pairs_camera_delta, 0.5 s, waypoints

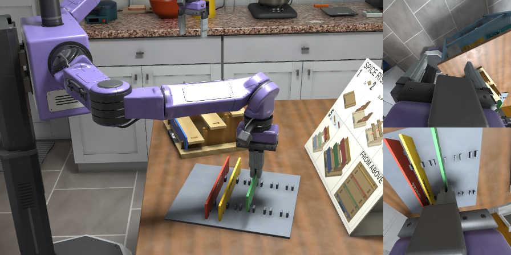R 160 109 1213, 2 91 42, 96 9 -26, 4. L 6 -365 1880, 2 91 42, 78 24 -58, 94. Base. Camera 689, -2 -91 -41

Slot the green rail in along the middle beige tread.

R: position x=-51 y=-109 z=+93 rotation rx=-0.5 ry=-16.6 rz=-7.6 grip=-4 | L: position x=+0 y=+0 z=+0 | base forward=+0 left=+0 turn_left=+0.0
